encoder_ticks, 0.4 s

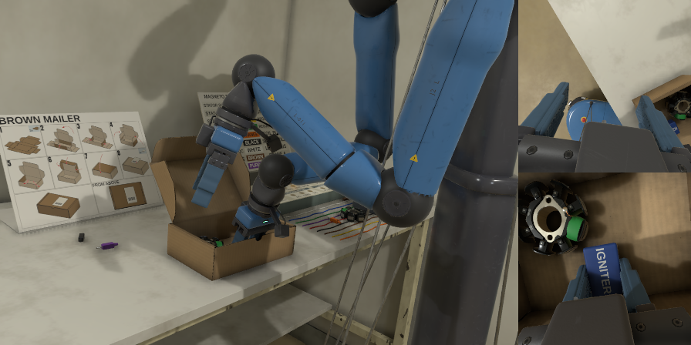R joints -31 -19 108 -20 -87 85, 327 -155 23, 21 -28 -94, -80 -60 0, 39. L joints -32 3 124 -13 -110 24, 439 48 221, 34 4 -94, -1 -100 -5, 90. Torso joints 765. Base. Camera 465 886 467, -14 -96 -23, -99 13 9
1692,1834,3277,1819,1054,3014,39,1683,2084,3457,1895,791,2324,90,765,0,0,2048

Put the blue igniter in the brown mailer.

1693,1835,3278,1819,1053,3014,56,1683,2084,3456,1895,791,2324,90,765,0,0,2048
